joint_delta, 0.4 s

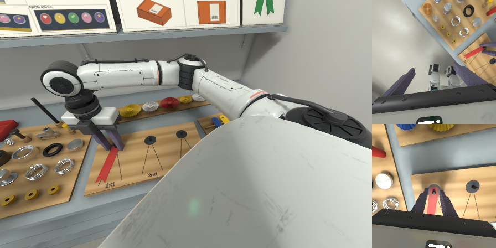R joints 86 26 -81 91 86 -98 116, 485 -102 32, 0 0 -100, -79 -62 0, 38. L joints 132 44 -99 103 -55 103 -102, 382 198 247, 0 0 -100, 30 -95 0, 128. Torso joints 285. Base. Head -52 46. Camera 120 -63 415, 43 -55 -72, -78 -62 0

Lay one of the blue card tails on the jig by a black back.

R522517520516524471496496 L500499500500500500501500 B500500500 E500500
